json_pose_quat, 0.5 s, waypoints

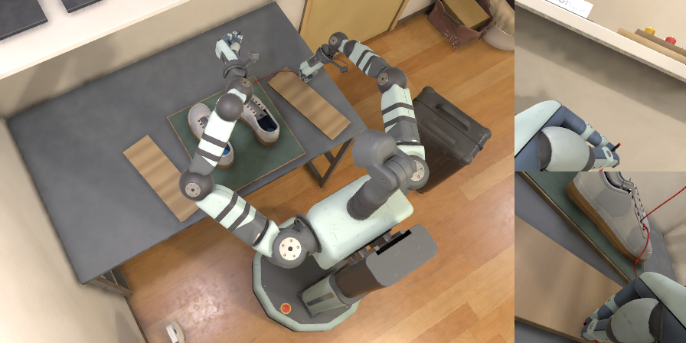R 601 -265 798, -2 4 -100, 17 99 3, 0, tips 11 34 106, 14 41 105, 5 37 57, -9 35 50. L 620 40 1244, 49 -83 -27, -86 -51 -1, 0, tips 11 -35 106, 14 -45 106, 5 -38 54, -8 -36 48. Base. Camera -35 455 2260, 26 -23 -94, -52 -85 6
{"right": {"position": [0.601, -0.265, 0.798], "rotation": [0.012, -0.084, -0.996, -0.017], "gripper": 0.000, "thumb": [0.011, 0.034, 0.106], "index": [0.014, 0.041, 0.105], "middle": [0.005, 0.037, 0.057], "ring": [-0.009, 0.035, 0.050]}, "left": {"position": [0.620, 0.040, 1.244], "rotation": [0.296, 0.691, -0.399, 0.525], "gripper": 0.000, "thumb": [0.011, -0.035, 0.106], "index": [0.014, -0.045, 0.106], "middle": [0.005, -0.038, 0.054], "ring": [-0.008, -0.036, 0.048]}, "base": [0.000, 0.000, 0.000]}

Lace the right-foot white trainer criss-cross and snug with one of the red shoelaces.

{"right": {"position": [0.594, -0.266, 0.790], "rotation": [0.004, -0.053, -0.999, 0.003], "thumb": [0.014, 0.046, 0.103], "index": [0.015, 0.034, 0.102], "middle": [0.005, 0.037, 0.056]}, "left": {"thumb": [0.013, -0.047, 0.102], "index": [0.015, -0.034, 0.103]}}
